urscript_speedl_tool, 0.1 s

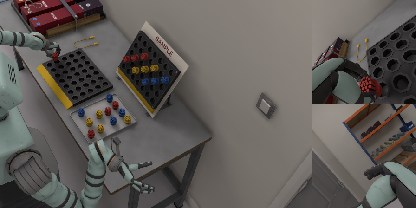R 116 1257 691, 99 8 7, 7 0 -100, 81, tips 13 -10 103, 18 89 104, 3 90 105. L -381 1618 1595, 2 100 3, -53 3 -85, 22, tips 13 -22 104, 20 -57 105, 5 -56 105. Base. Camera 2491, 8 78 63, 99 -11 0

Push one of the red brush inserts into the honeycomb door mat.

speedl(in_tool([0.000, 0.000, 0.000, 0.00, 0.00, 0.00]), a=5) # right
rq_move(0) # right
set_thumb([0.000, 0.000, 0.000]) # right
set_index([0.000, 0.000, 0.000]) # right
set_middle([0.000, 0.000, 0.000]) # right
speedl(in_tool([0.016, -0.013, 0.035, -0.01, 0.07, 0.04]), a=5) # left
rq_move(231) # left
set_thumb([0.000, 0.000, 0.000]) # left
set_index([0.000, 0.000, 0.000]) # left
set_middle([0.000, 0.000, 0.000]) # left
set_base([0.000, 0.000, 0.00])
